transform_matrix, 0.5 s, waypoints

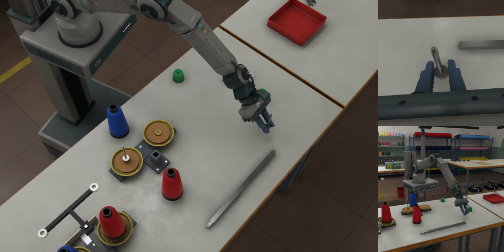R 825 -2 55, 68 -12 -72, -18 -98 -1, 21. Base. Camera 911 -770 1264, -23 46 -86, 89 46 0
matrix: 0.710 -0.177 0.682 0.825 -0.132 -0.984 -0.118 -0.002 0.692 -0.006 -0.722 0.055; gripper: 0.021
base: 0.000 0.000 0.000

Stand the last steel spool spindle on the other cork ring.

matrix: 0.608 -0.536 0.586 0.647 -0.392 -0.844 -0.365 -0.086 0.690 -0.008 -0.723 0.067; gripper: 0.000
